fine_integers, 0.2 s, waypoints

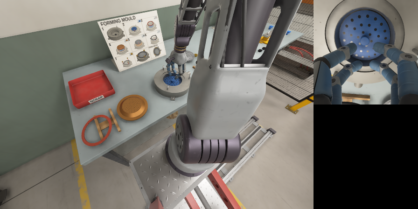R 662 -231 68, 1 0 -100, 99 17 1, 28, tips 18 -23 146, 18 21 146, -18 15 144, -18 -14 144. Base. Camera 284 151 490, 48 -31 -82, -54 -84 0
66207,-23080,6821,20213,24015,105,2785,1840,-2264,14634,1842,2121,14634,-1842,1468,14438,-1842,-1449,14440,0,0,0

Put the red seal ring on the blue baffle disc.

66121,-23024,10021,20229,24030,103,2610,1840,-2057,14638,1842,2042,14634,-1842,2010,14576,-1842,-1992,14577,1,0,0
